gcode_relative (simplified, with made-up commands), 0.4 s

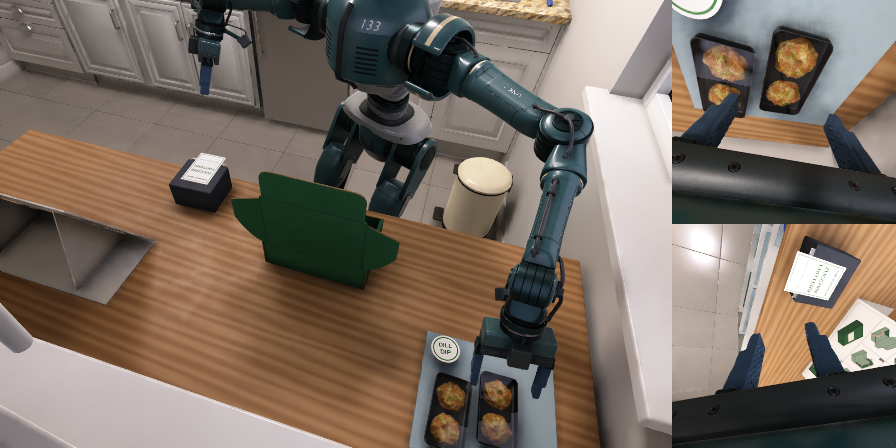R 404 -238 1056, 35 0 -94, 46 87 17, 45. L 436 704 897, 27 27 -92, -51 85 10, 92. Base. Camera 852 670 1621, -48 -45 -75, -71 70 3

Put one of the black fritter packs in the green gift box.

T2 G91 G1 X3.0 Y6.5 Z-17.0 A0.0 B0.0 C0.0 S88.4
